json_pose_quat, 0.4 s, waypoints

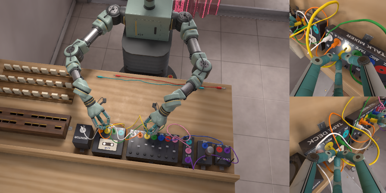R 730 -149 98, 50 54 -68, 52 44 73, 5, tips 0 -16 147, 7 2 143, -8 2 143. L 730 86 106, 43 -44 -79, -61 50 -61, 8, tips 0 19 147, 8 -1 143, -8 -1 143. Base. Camera 1314 124 1511, -49 -5 -87, -13 99 1
{"right": {"position": [0.730, -0.149, 0.098], "rotation": [0.129, 0.366, 0.840, 0.380], "gripper": 0.005, "thumb": [0.000, -0.016, 0.147], "index": [0.007, 0.002, 0.143], "middle": [-0.008, 0.002, 0.143]}, "left": {"position": [0.730, 0.086, 0.106], "rotation": [0.109, -0.392, 0.860, -0.308], "gripper": 0.008, "thumb": [0.000, 0.019, 0.147], "index": [0.008, -0.001, 0.143], "middle": [-0.008, -0.001, 0.143]}, "base": [0.000, 0.000, 0.000]}

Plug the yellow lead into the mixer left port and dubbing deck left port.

{"right": {"position": [0.731, -0.150, 0.111], "rotation": [0.129, 0.366, 0.840, 0.379], "gripper": 0.000, "thumb": [0.000, -0.016, 0.146], "index": [-0.004, -0.001, 0.136], "middle": [0.004, 0.000, 0.136]}, "left": {"gripper": 0.000, "thumb": [0.000, 0.020, 0.146], "index": [-0.002, 0.000, 0.138], "middle": [0.002, 0.000, 0.138]}}
